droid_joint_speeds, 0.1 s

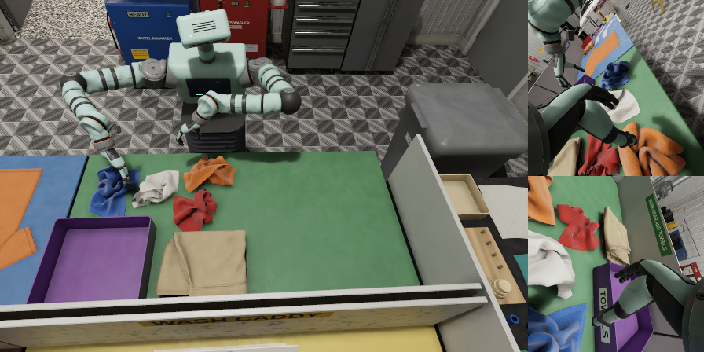R joints 81 89 -55 106 110 -66 9, 569 -316 982, 18 -18 -97, 72 70 1, 75, tips 13 -4 105, 17 83 106, 3 83 105. L joints 113 46 -76 121 101 -61 51, 388 -76 972, 0 1 -100, -32 95 1, 60, tips 12 -3 105, 18 -75 105, 3 -75 105. Torso joints 162. Base. Camera 1267 125 1953, -58 7 -81, 6 100 5

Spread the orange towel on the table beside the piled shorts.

[-0.05, 0.08, 0.02, 0.03, 0.04, 0.07, -0.08, 0.07, 0.000, 0.000, 0.000, 0.000, 0.000, 0.000, 0.000, 0.000, 0.000, 0.06, -0.07, -0.01, -0.02, -0.01, -0.03, 0.08, 0.25, 0.000, 0.000, 0.000, 0.000, 0.000, 0.000, 0.000, 0.000, 0.000, 0.000, 0.003, 0.006, 0.00]
